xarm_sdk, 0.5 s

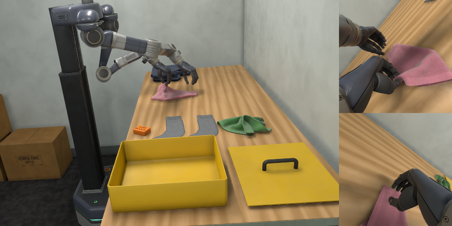R 556 138 72, 1 -2 -100, 97 -26 1, 23, tips 15 28 124, 21 66 125, 4 66 125, -13 67 122, -28 68 109. L 396 161 68, 0 2 -100, -96 30 1, 1, tips 15 -42 122, 21 -59 126, 3 -56 125, -12 -52 121, -28 -54 109. Base. Camera 484 -1746 639, -4 93 -38, 100 1 -8
right.set_servo_cartesian([556.4, 138.0, 72.2, 179.2, 1.0, 75.1])
right.set_gripper_position(205)
right.move_thumb(15.0, 27.9, 124.2)
right.move_index(21.4, 66.0, 125.4)
right.move_middle(3.9, 66.2, 125.3)
right.move_ring(-12.6, 66.5, 121.7)
right.move_little(-27.7, 68.5, 109.1)
left.set_servo_cartesian([395.9, 161.1, 68.3, 179.7, 1.1, -107.2])
left.set_gripper_position(6)
left.move_thumb(14.9, -42.0, 122.4)
left.move_index(20.7, -59.4, 125.9)
left.move_middle(3.5, -56.0, 124.6)
left.move_ring(-12.5, -52.0, 121.4)
left.move_little(-27.8, -53.6, 109.5)
base.move(0.0, 0.0, 0.0)

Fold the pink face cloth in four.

right.set_servo_cartesian([555.5, 145.1, 53.3, 179.1, 3.1, 76.3])
right.set_gripper_position(393)
right.move_thumb(14.9, 17.2, 124.3)
right.move_index(21.4, 76.4, 125.5)
right.move_middle(3.9, 76.7, 125.4)
right.move_ring(-12.6, 76.9, 121.8)
right.move_little(-27.8, 78.9, 109.2)
left.set_servo_cartesian([393.9, 164.4, 49.6, 179.8, 0.4, -107.7])
left.set_gripper_position(0)
left.move_thumb(17.3, -55.4, 117.1)
left.move_index(20.2, -47.0, 121.7)
left.move_middle(3.8, -51.6, 122.7)
left.move_ring(-12.5, -51.9, 121.4)
left.move_little(-27.7, -53.6, 109.5)
base.move(0.1, 0.1, 0.0)
